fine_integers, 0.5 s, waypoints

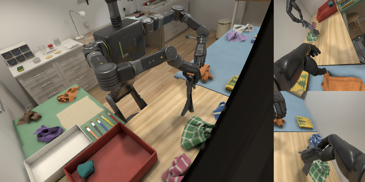R 478 67 1063, 7 7 -99, 71 70 10, 2, tips 17 42 122, 22 59 125, 4 58 125, -13 54 122, -28 56 109. L 347 350 968, 3 -7 -100, -40 91 -7, 60, tips 15 -9 124, 21 -84 125, 4 -84 125, -13 -85 122, -28 -87 109. Base. Camera 843 -561 1619, -63 44 -64, 68 72 -17
47781,6749,106252,11973,28592,1452,195,1652,4188,12189,2156,5925,12537,402,5840,12463,-1281,5395,12164,-2804,5576,10937,34712,34974,96797,-6459,30586,-1104,6003,1511,-912,12421,2101,-8407,12530,391,-8425,12540,-1268,-8533,12188,-2800,-8692,10904,0,0,0

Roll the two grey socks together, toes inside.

49679,12794,106090,12369,28344,1459,0,1751,5397,11683,2056,4825,12136,464,5487,12294,-1282,5429,12164,-2795,5620,10939,34737,34985,96779,-6459,30583,-1112,6000,1510,-924,12423,2103,-8387,12530,390,-8406,12537,-1272,-8513,12187,-2796,-8676,10907,-10,5,-2
